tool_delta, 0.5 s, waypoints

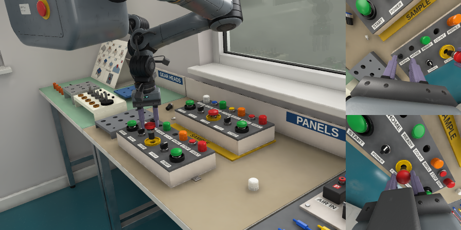R -127 465 1093, -1 100 0, 100 1 4, 38. L -124 434 1275, 13 99 -3, -22 0 -97, 34. Base. Camera 601, -4 37 93, 100 10 0

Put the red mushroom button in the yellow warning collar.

R499501500500500499490 L496467513500484499500 B500500500
